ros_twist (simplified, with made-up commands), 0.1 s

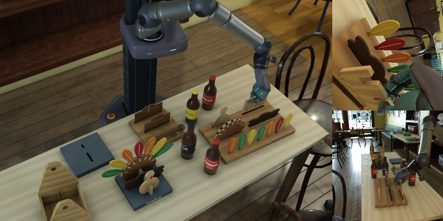R 526 339 105, 9 -49 -86, 98 18 0, 3, tips 15 38 124, 24 56 125, 6 56 126, -10 41 57, -22 41 51. Base. Camera 1608 -523 1401, -63 26 -73, 33 94 5

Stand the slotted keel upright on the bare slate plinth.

twist: {linear: {x: 0.041, y: -0.131, z: 0.182}, angular: {x: -0.03, y: 0.07, z: -0.18}}
gripper: {position: 0.000}
thumb: {thumb_x: 0.000, thumb_y: 0.000, thumb_z: 0.000}
index: {index_x: 0.000, index_y: 0.000, index_z: 0.000}
middle: {middle_x: 0.000, middle_y: 0.000, middle_z: 0.000}
ring: {ring_x: 0.000, ring_y: 0.000, ring_z: 0.000}
little: {little_x: 0.000, little_y: 0.000, little_z: 0.000}
cmd_vel: {linear: {x: 0.000, y: 0.000}, angular: {z: 0.00}}
